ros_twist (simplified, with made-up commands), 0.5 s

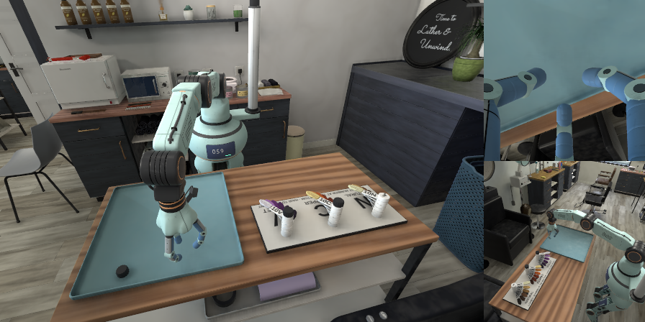R 676 -178 57, 0 0 -100, 86 50 0, 43, tips 0 -30 147, 26 15 146, -26 15 147. Base. Camera 1097 -97 567, -83 17 -53, 22 98 -3

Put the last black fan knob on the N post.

twist: {linear: {x: 0.000, y: 0.000, z: 0.000}, angular: {x: 0.00, y: 0.00, z: 0.00}}
gripper: {position: 0.043}
thumb: {thumb_x: 0.000, thumb_y: 0.000, thumb_z: 0.000}
index: {index_x: 0.000, index_y: 0.000, index_z: 0.000}
middle: {middle_x: 0.000, middle_y: 0.000, middle_z: 0.000}
cmd_vel: {linear: {x: -0.011, y: -0.163}, angular: {z: 0.002}}
